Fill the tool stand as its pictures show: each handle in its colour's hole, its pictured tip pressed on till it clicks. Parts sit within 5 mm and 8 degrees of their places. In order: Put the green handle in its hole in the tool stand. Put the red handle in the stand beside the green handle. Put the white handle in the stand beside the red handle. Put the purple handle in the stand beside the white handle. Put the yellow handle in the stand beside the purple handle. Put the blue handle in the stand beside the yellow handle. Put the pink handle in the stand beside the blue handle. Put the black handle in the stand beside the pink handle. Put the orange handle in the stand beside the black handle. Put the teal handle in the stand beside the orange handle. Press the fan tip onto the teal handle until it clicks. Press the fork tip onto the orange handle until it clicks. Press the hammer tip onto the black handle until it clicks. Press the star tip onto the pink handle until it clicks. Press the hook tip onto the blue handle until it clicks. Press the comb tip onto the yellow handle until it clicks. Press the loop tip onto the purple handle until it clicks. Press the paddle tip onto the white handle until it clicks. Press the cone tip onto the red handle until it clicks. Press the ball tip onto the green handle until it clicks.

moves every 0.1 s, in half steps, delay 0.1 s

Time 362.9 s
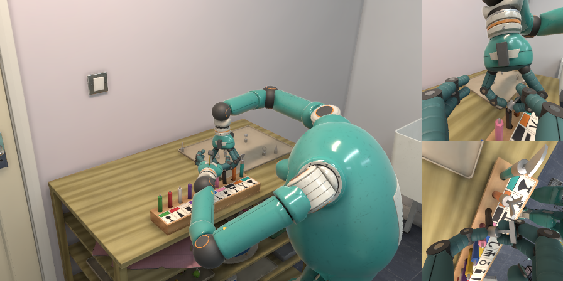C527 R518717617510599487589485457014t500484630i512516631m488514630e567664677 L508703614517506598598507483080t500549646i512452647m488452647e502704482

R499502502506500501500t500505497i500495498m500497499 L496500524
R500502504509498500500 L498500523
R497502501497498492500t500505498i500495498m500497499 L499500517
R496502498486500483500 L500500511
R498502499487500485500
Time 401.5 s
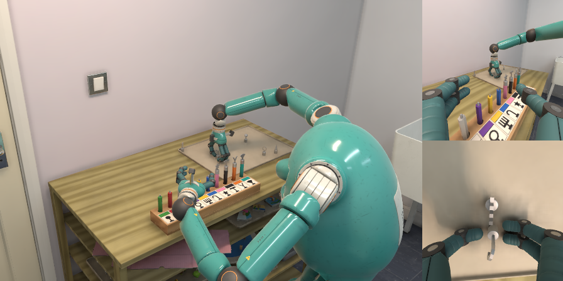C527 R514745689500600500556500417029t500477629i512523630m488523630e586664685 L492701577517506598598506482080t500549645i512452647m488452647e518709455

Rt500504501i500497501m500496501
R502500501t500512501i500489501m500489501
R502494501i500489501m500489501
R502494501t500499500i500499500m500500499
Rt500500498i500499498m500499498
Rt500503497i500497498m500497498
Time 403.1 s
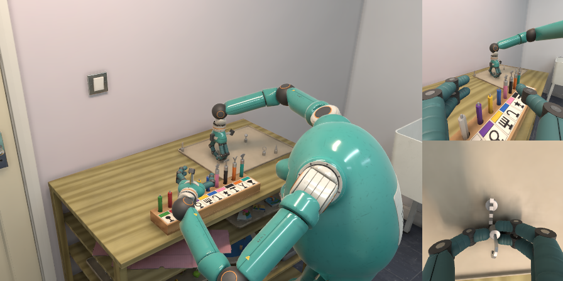C527 R515744689500600500556500417007t500488628i512512630m488512630e587664686 L492701577517506598598506482080t500549645i512452647m488452647e518709455

R500486500
R500470500
R500446500e505470502
R499428497i500496498e505462502
R496418489
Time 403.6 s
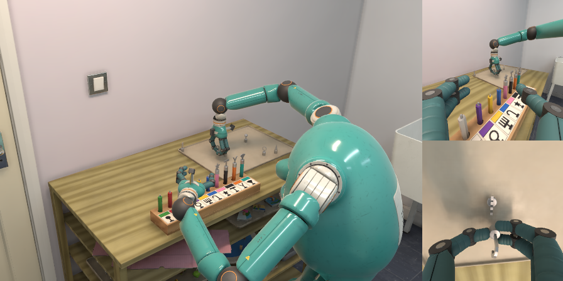C527 R515733689500600500556500417007t500488628i512512630m488512630e588658686 L492701577517506598598506482080t500549645i512452647m488452647e518709455

R491418481499498497500
R482430461499494497500
R474450440499490497500
R468462418499486497500
R463466401499484497500e450488480
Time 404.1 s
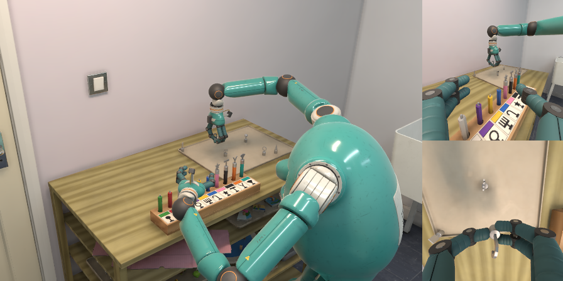C527 R509716675501600500562499421007t500488628i512511630m488512630e583653684 L492701577517506598598506482080t500549645i512452647m488452647e518709455

R464468393499482497500t500504499m500497499e443488475
R467470387497480497500e440494472
R472474385497480497500t500504498i500496498e442494468
R477478383497480497500m500496498e441496465
R482482383496480498500e443496462
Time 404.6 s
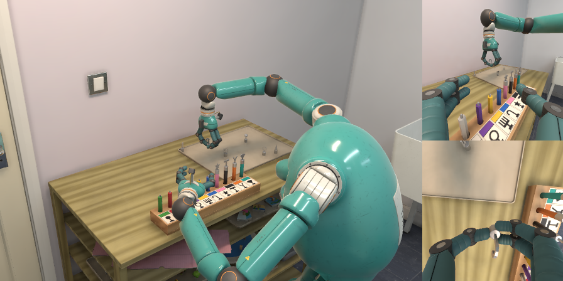C527 R501708645504600499575496434006t500489628i512512630m488512631e567650676 L492700577517506598598507482080t500549645i512452647m488452647e518709455

R486492382497482497500e443502460
R491492382496482498500e443500455
R497502383495480496500e445504452
R500500395496482498500
R502504411496484498500
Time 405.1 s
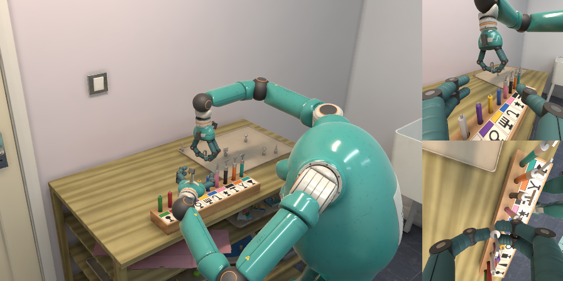C527 R499707613507600497585492449006t500489628i512512630m488512631e552651663 L492700577517506598598507483080t500549645i512452647m488452647e518709455

R505516434496486498500
R505526454496488498500
R502528475498492499500
R500524491
R500512500500498500500
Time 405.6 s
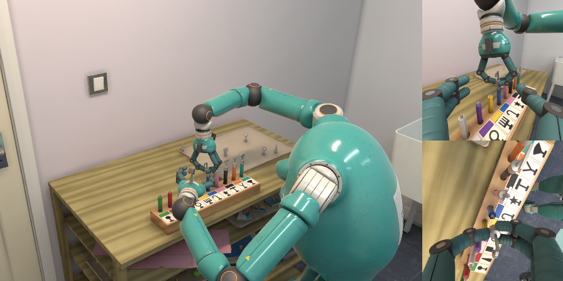C527 R499713602508600496590491457006t500489628i512512630m488512631e547655658 L492701577517506598598506482080t500549645i512452647m488452647e518709455

R500504500
R500500500
Ri500495497
R501500503 L499500502
R504502506499504502500 L499502517
R508504512497506503500 L497504536
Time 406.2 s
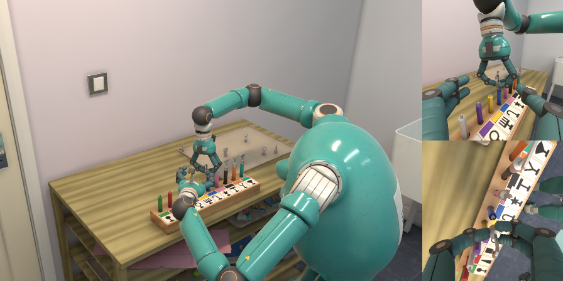C527 R500713602508600496589491456006t500489628i512512630m488512631e547655659 L492701578517506598598506482080t500549645i512452647m488452647e517710456

R507508514497506503500 L496504559
R506510511498504504500 L496504579
R504512506499502502500 L494506589
R501512503 L493506585e467498571
R500510500 L494504567e476494555
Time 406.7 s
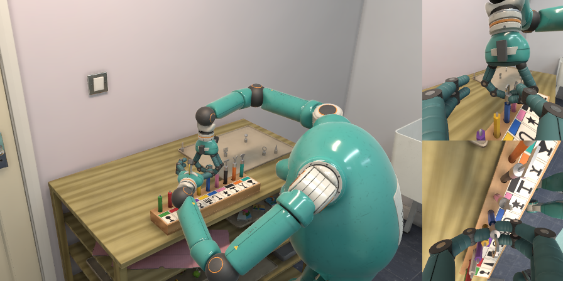C527 R501716605506600494588492453006t500489628i512512630m488512631e550657662 L490702599517505598598506482080t500549645i512452647m488452647e509711474

R500508500 L496502544e485496539
L499500522e494498519
Le498500504
L500500500
hold
Rm500497499 L499500502
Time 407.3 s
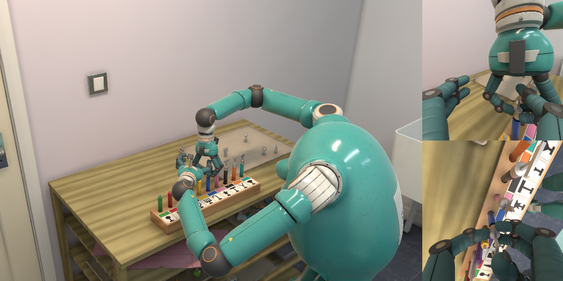C527 R501717605506600494588492453006t500488628i512511630m488512630e550657662 L490703605517506598598507483080t500549645i512452647m488452647e507710479

L497500516
L495498531
R500502500 L491500531
L488504523
L493508512
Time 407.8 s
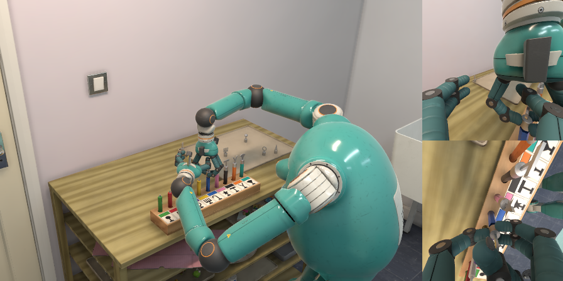C527 R501717605506600494588492453006t500488628i512511630m488512630e550657662 L488703611517506598598506482080t500549645i512452647m488452647e506711485

L497512503
R500506500 L498518499
R500508500 L500520500
R499510502 L500528500
R497510503 L498534499
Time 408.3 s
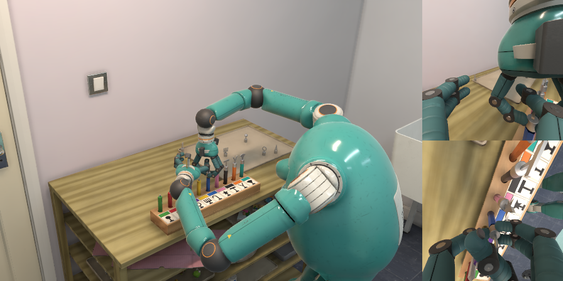C527 R501718605506600494588492454006t500488628i512511630m488512630e550658662 L488706611517505598598506483079t500549645i512452647m488452647e507713486

R497508503 L501532498
R497502501
L501516498
R498502499 L500504500
R498500499 L500492500
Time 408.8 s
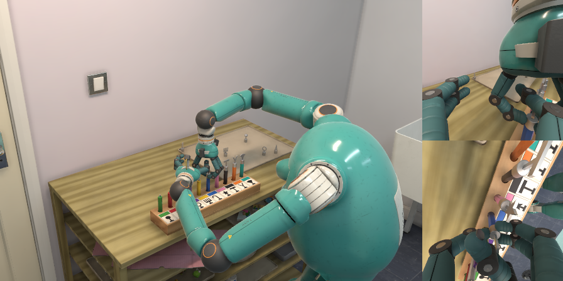C527 R501719605506600494588492453006t500488628i512512629m488512631e550658662 L488707611517506598598504482079t500549645i512452647m488452647e507712486

L500484500t500501501
L500484500
hold
hold
Lt500499499
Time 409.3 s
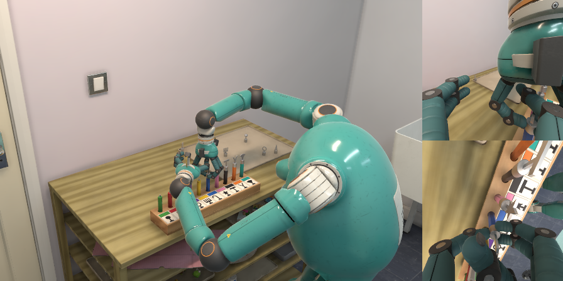C527 R501719605506600494588492453006t500488628i512512630m488512631e550658662 L488705611517506598598507483080t500550646i512452647m488452647e506711486

Rt500503499i500496498m500498499 L501500498
Rt500501500i500499500m500499500 L501498483
Rt500499500i500501500m500501500 L503496464
R501504498t500498500i500502500m500502500 L504492441
R502508496t500496500i500504500m500504500 L504490421e515494426
R503508497t500495500i500505500m500505500e500496500 L502488407e524492416
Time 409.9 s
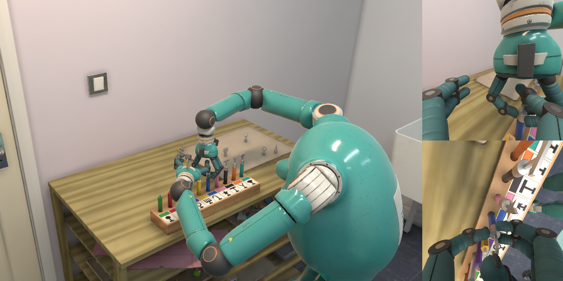C527 R501719605506600494588492453009t500487628i512513630m488513631e550659662 L488703602517506598598507483079t500549645i512452647m488452647e509711474

R505502498t500490501i500510500m500509500 L499490399e533494416
R503480499t500492501i500507501 L492490405e534494428
R500462500 L486496417e531496444
R498448504 L483496435
R500448509i500501500 L482500453e520508478
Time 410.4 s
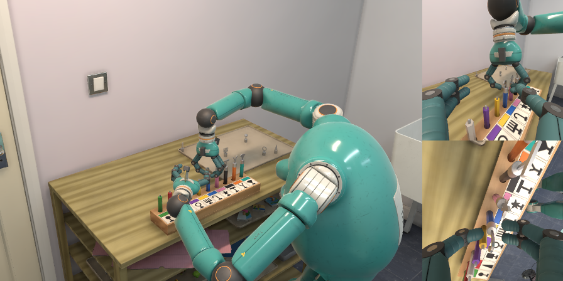C527 R502714604506600494588492453028t500477629i512522631m488522631e550654662 L487700577517506598598507483079t500549645i512452647m488452647e516709456

R502460525500502500500 L484502467e517514492
R507476544502502501500 L488500477e512514499
R513486565502502501500 L493498490e506506501
R520498583502504501500 L498502499
R525500603502506501500
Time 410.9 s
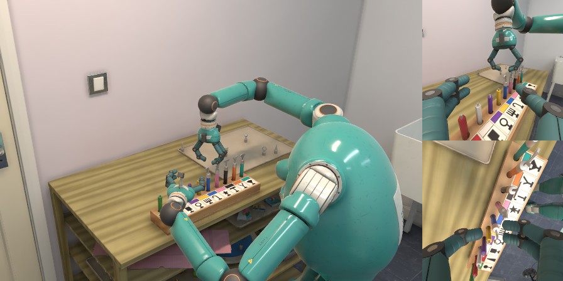C527 R504706616505600495587493452029t500476629i512522631m488523631e559650670 L483700570517506598598507483079t500549645i512452647m488452647e519711455

R530504616502506501500
R531504618504504502500e578492547 L500500500
R529510618504504502500e576492540
R528524620504506502500e572500534
R528538620504506502500e568508530
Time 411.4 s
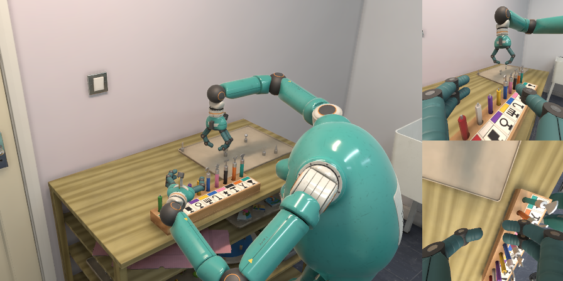C527 R511707644503600496585495448029t500476629i512522631m488523631e576650681 L484700570517506598598507482079t500549645i512452647m488452647e519711455

R530548620504506502500e564510524
R529554618503506503500e557510519
R528554615503504503500
R527558608504504502500
R521552592504504502500
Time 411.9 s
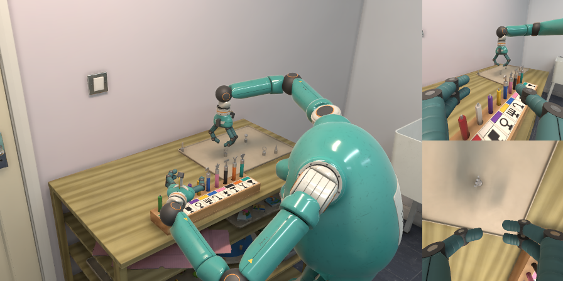C527 R520722680501600499582498443029t500476629i512523631m488523631e594653687 L484700570517506598598506482079t500549645i512452647m488452647e519711455

R516550573502504501500
R511538549
R508522527502502501500
R503510512
hold
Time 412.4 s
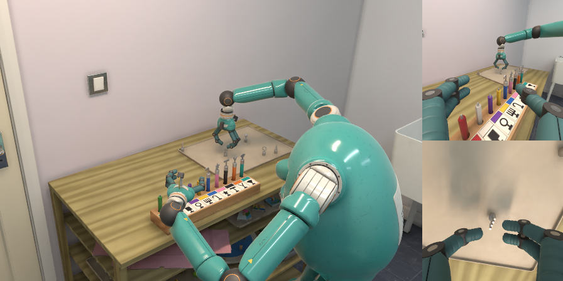C527 R523731695500600500581500441029t500476629i512523631m488523631e596656688 L483700570517506598598506482079t500549645i512452647m488452647e519711455

R500500500
hold
R498502499
R501514498500496500500
R501528498500492500500
R501538498
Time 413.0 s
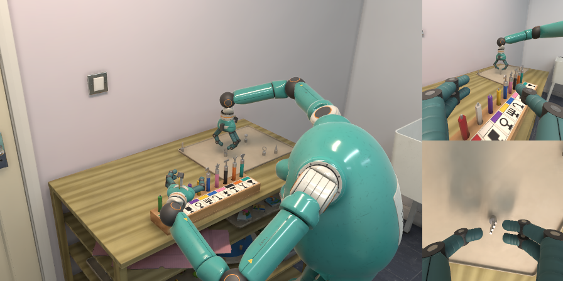C527 R524735695500600500583500444029t500476629i512523631m488523631e596658688 L484700570517506598598506482079t500549645i512452647m488452647e519711455

R500544500499496502500
R500542500
R500534500500498500500
R500524500e492504499
R498518499
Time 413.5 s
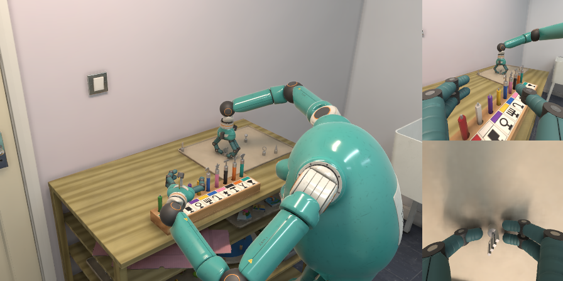C527 R524745695500600500584500446029t500476629i512523631m488523631e594662688 L484700570517506598598506482079t500549645i512452647m488452647e519711455

hold
R502506501
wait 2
R502500501t500509500i500492500m500492500
R504494502t500512500i500489500m500488500
R504494502t500508500i500492500m500491500
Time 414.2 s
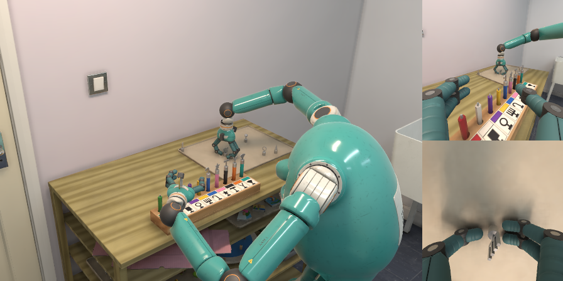C527 R524745695500600500584500446022t500481629i512519630m488519631e594661688 L484701570517506598598506482079t500549645i512452647m488452647e519711455

Rt500500499i500500499m500500499
Rt500501498i500499499m500499499
hold
Rt500503499i500497499
Rt500501502i500498501m500498501
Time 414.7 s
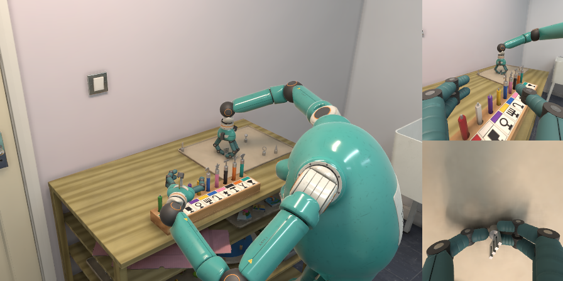C527 R524744695500600500584500445010t500486628i512514629m488513630e595661688 L483700570517506598598506482079t500549645i512452647m488452647e519711455

Rt500499501i500501501m500500501
Rt500501499i500499500m500499499
Rt500501499i500500499m500499499
Rt500502499
Ri500499500m500499500
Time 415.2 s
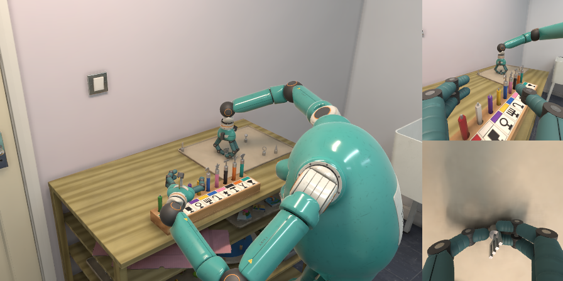C527 R524744695500600500584500445009t500487628i512513630m488513630e595661688 L483700570517506598598506482079t500549645i512452647m488452647e519711455

Rm500498500
R500498500t500502499i500498500
R500486500
R500468500t500503499m500497499
R500446500i500498499
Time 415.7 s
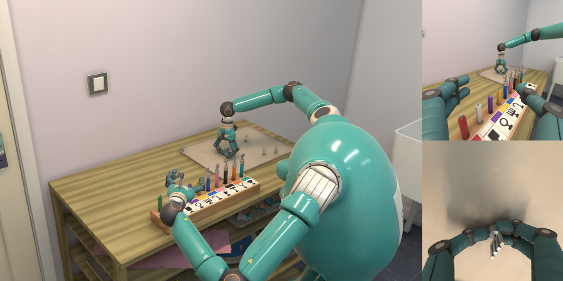C527 R524742695500600500584500446008t500487628i512512630m488512630e595660688 L483700570517506598598506482079t500549645i512452647m488452647e519711455

R498430499
R495420491
R488420482
R479434464501498498500t500503499i500497499
R470452445499498497500
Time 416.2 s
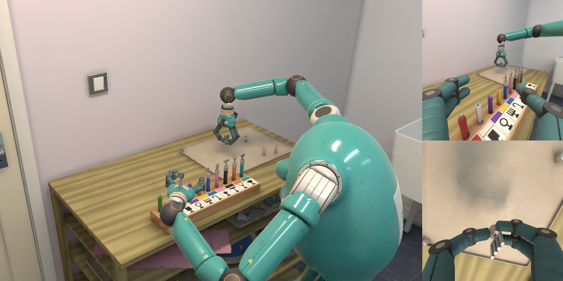C527 R522723692500600500584500445007t500488628i512512630m488512630e596653688 L484700570517506598598506482079t500549645i512452647m488452647e519711455

R459464425499498497500m500497498e455490489
R451468408499496497500e444492484
R446470393499496497500e433496479
R448472385497496497500e426500474
R452474381497496497500e424500469
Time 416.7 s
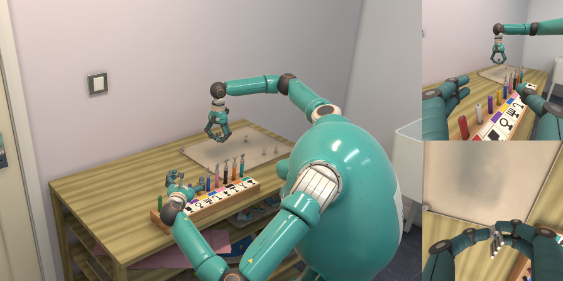C527 R510713668502600499585498448007t500488628i512512630m488512630e580652683 L484701570517506598598506482079t500549645i512452647m488452647e519711455

R454474381499496497500e425496463
R457478380499496497500e423498455
R462484378497496497500e425500452
R465490375496496498500e428500446
R469498377496494498500e428504440
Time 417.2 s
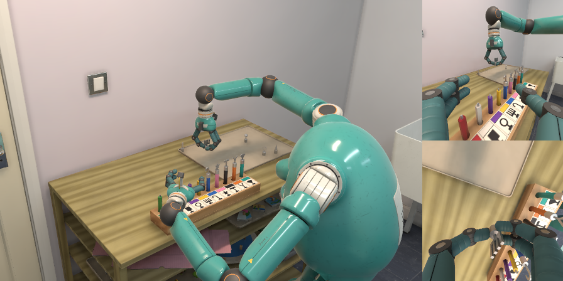C527 R498707635505600498587494451007t500488628i512512630m488512630e559651670 L484701570517506598598506482079t500549645i512452647m488452647e519711455

R473496377496494498500e432502435
R478502381497496497500e436504432
R482502396499496497500
R488504414
R493514436498498499500
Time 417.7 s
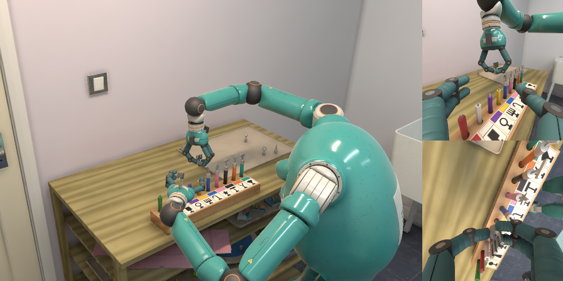C527 R492707603508600497589491456007t500488628i512512630m488512630e543652653 L483700570517506598598506482079t500549645i512452647m488452647e519711455

R496526455
R497528477498498499500
R500524491
hold
R500504500
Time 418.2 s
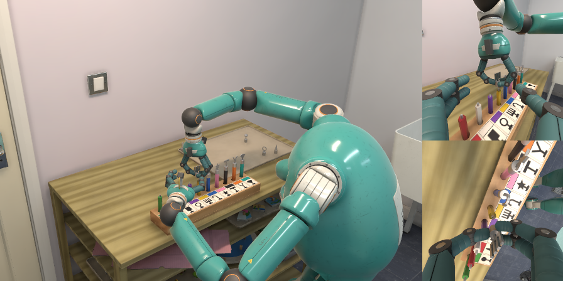C527 R491713595509600496590490457007t500488628i512512630m488512630e540656649 L483700570517506598598506482079t500549645i512452647m488452647e519711455

hold
hold
R503502508503492503500 L499502517
R507504514504486506500 L496504538
R507508514504486506500 L495504561
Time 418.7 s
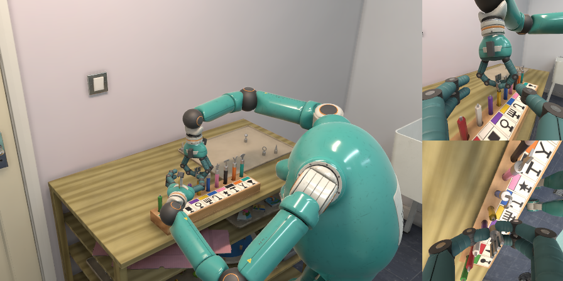C527 R491713596506600498592493462007t500488628i512512630m488512630e541656650 L483701574517506598598506482079t500549645i512452647m488452647e517712458

R506512511502488505500 L494506578
R503514508 L494506587
R501512503502498501500 L493506585
R500508500 L494506567
R500506500i500498500m500497499 L498504545
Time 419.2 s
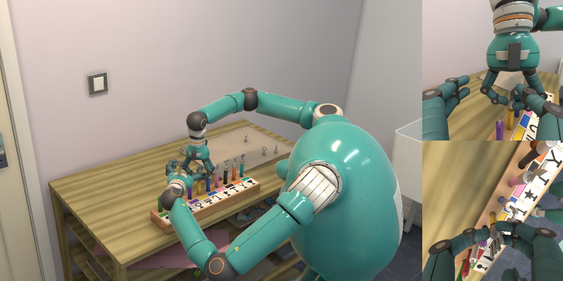C527 R492716598504600500594496467007t500488628i512512630m488512630e542657652 L482702595518505598598506482079t500549645i512452647m488452647e510713475

L498502523
R500504500
hold
Rt500504499i500497499m500496499
Rt500504498m500496498
hold
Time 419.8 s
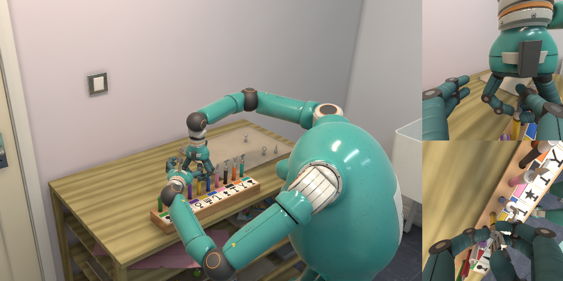C527 R492717598504600500594496467006t500489628i512512630m488512630e542657652 L481703598517506598598506482079t500549645i512452647m488452647e509713478

R500502500498500499500 L499500508
R501498498 L498500523
R502496501498500499500 L500500535
R502498501499500497500e500492500 L502502536
R500502500 L499504526
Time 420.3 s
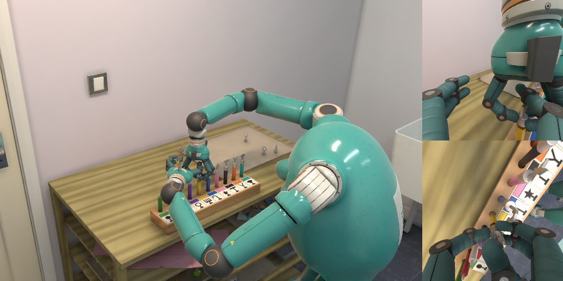C527 R492716598505600499594495467006t500489628i512512630m488512630e542657652 L481703603517506598598507482079t500549645i512452647m488452647e508713483

R499504497 L500510511
R500506500 L499516502
R501508503 L498522499
R501510503 L498526499
R499512502 L497534497t500501500
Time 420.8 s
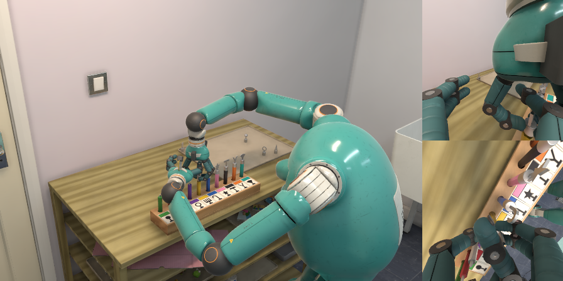C527 R492717598505600499594495467006t500489628i512512630m488512630e542657652 L481706606517505598598506483079t500549645i512452647m488452647e509715485

R499510502 L497536497
R498508504 L499534497
L502518501
R496502500 L504510502t500503500
R495502498 L504498502
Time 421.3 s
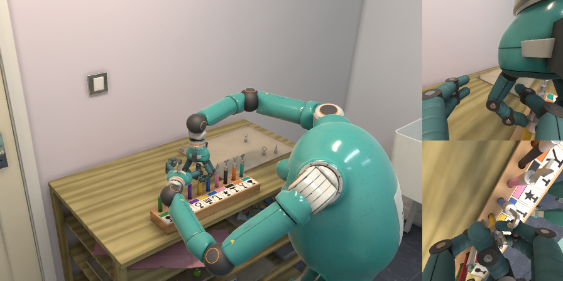C527 R493719598506600499594494467006t500489628i512512630m488512630e542658652 L480708605517506598598503482078t500547645i512452647m488452647e509715485

R495500498 L505486502
R496498498 L505482502t500503500e498492495
Le500494496
Rt500502499i500497498 Lt500499500
Rt500502500i500498499m500497499 Lt500499500
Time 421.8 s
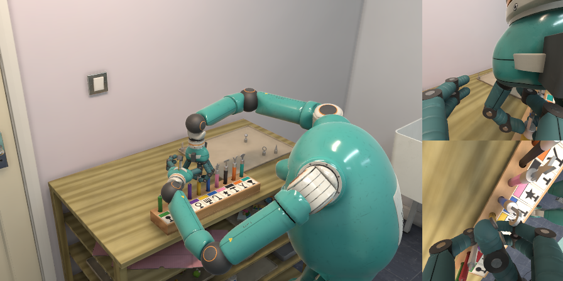C527 R492719598505600499594494467006t500489628i512512630m488512630e542658652 L481705606517506598598506482081t500550645i512452647m488452647e508713484

R500500500
Rt500501500i500499500m500499500 L500498491
R500502500t500500499i500500501m500500499 L502496475
R501504498t500499499i500502500m500502500 L504494451
R501506498t500497500i500503500m500503500 L505492430
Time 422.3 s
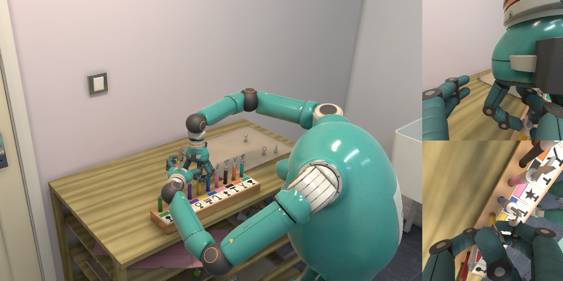C527 R492719598505600499594495467007t500488629i512512631m488512630e542658652 L482704602517506598598507483080t500550645i512452647m488452647e509713479

R503508499t500496500i500504500m500504500 L502488411
R505508498t500491502i500509500m500509500 L498488401
R504492500t500491501i500508500 L492490400
R502470501 L484492408
R500452500 L476494420e520488454
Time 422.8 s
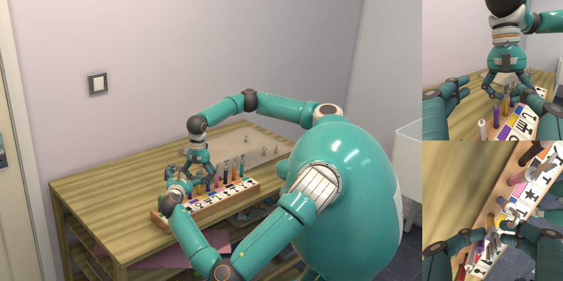C527 R493718598505600499594495467025t500479629i512521631m488521630e542657652 L481701577517506598598506483080t500550645i512452647m488452647e516712460

R500442500 L473498438e512490468
R501444507500502500500t500499500 L475500456
R506452516500504500500 L482502470
R516466529500508500500 L490500483e506506501
R528486541501514498500
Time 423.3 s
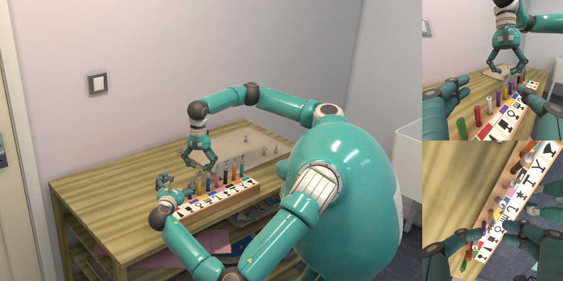C527 R494704600505600499593495465029t500476629i512522631m488522630e545650655 L475700563517506598598506483080t500550645i512452647m488452647e518711456

R539498554500518500500 L500502500
R550502566502522501500e556492562
R561502579502526501500e571488568
R568500589503530499500e584490572
R574500594501534498500e597492569
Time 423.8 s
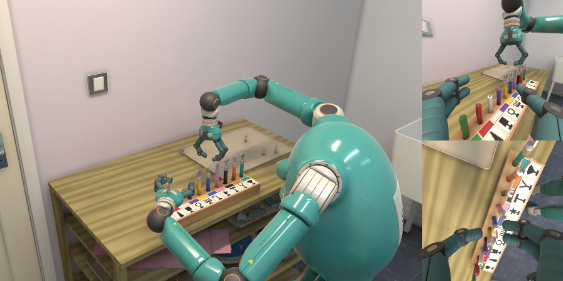C527 R507703617504600499584496446029t500476629i512522631m488522630e562648672 L475701563517506598598506482080t500550645i512452647m488452647e519711456

R575500597502534501500e606490562
R575502598502534501500e612486554
R575510597501534498500
R574512596503534499500
R574518596502534501500
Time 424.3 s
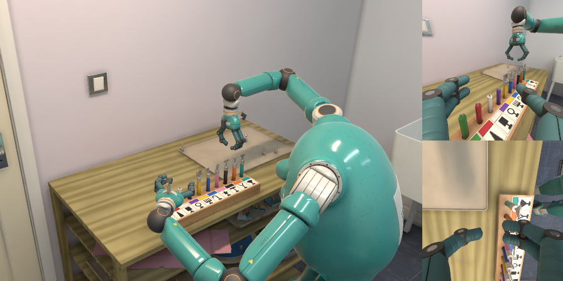C527 R528704644503600499563497422029t500476629i512522631m488522630e593645686 L475701563517506598598506482080t500550645i512452647m488452647e519711456

R574528596502534501500
R573534598502534501500
R573538598500534500500
R573540598500532500500
R570540594502532501500
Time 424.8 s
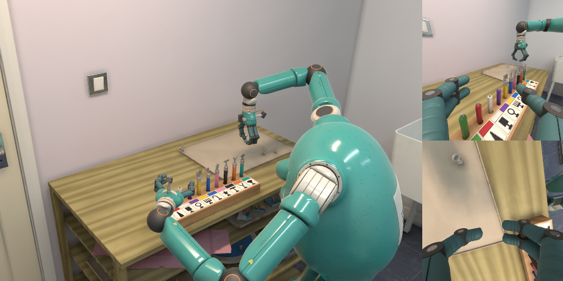C527 R548713671501600499534498406029t500476629i512522631m488522630e622640686 L475701563517506598598506482080t500550645i512452647m488452647e519711456

R568540589502532501500
R561540579502530501500
R551540568502526501500
R541540555502522501500
R532540542500518500500
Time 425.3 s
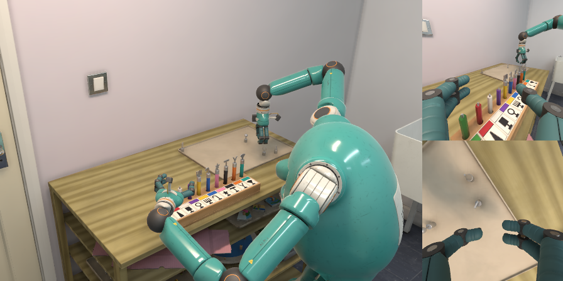C527 R565724693500600500508500400029t500476629i512522631m488522630e633636682 L475701563517506598598506482080t500550645i512452647m488452647e519711456

R521534527500512500500
R511530514500508500500
R504520506
hold
R500500500
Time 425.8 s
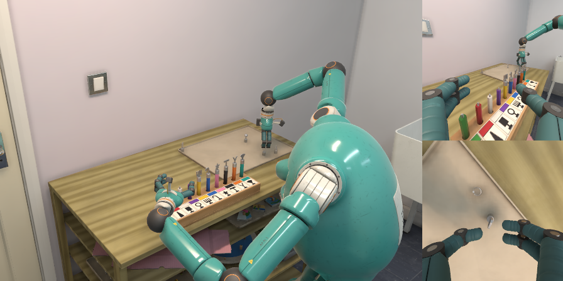C527 R569732698500600500499500400029t500476629i512522631m488522630e633637682 L475701563517506598598506482080t500550645i512452647m488452647e519711456

hold
hold
R499502502500502500500
R500506504500506500500
R500516504500508500500
R500526504500508500500
